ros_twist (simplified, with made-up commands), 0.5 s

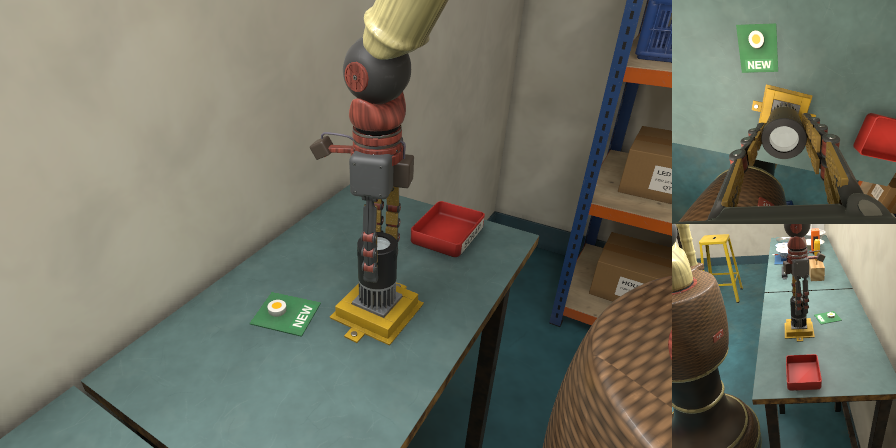R 474 144 110, -1 0 -100, 65 -76 0, 58. Camera -47 497 567, 74 -41 -54, -50 -86 -4

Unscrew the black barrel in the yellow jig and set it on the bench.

twist: {linear: {x: 0.000, y: 0.001, z: 0.000}, angular: {x: -0.01, y: 0.00, z: 0.19}}
gripper: {position: 0.048}
